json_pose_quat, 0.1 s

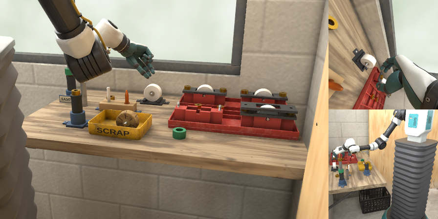R 453 -552 131, -33 -57 -76, 87 -49 0, 40, tips 15 19 125, 24 74 125, 6 74 125, -10 41 66, -21 40 59. Base. Camera -681 -267 406, 90 -28 -34, -29 -96 1
{"arm": {"position": [0.453, -0.552, 0.131], "rotation": [0.174, 0.810, 0.472, -0.303], "gripper": 0.040, "thumb": [0.015, 0.019, 0.125], "index": [0.024, 0.074, 0.125], "middle": [0.006, 0.074, 0.125], "ring": [-0.010, 0.041, 0.066], "little": [-0.021, 0.040, 0.059]}, "base": [0.000, 0.000, 0.000]}

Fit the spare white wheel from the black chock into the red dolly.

{"arm": {"position": [0.495, -0.573, 0.125], "rotation": [0.173, 0.809, 0.476, -0.297], "index": [0.024, 0.075, 0.125], "little": [-0.021, 0.040, 0.060]}}
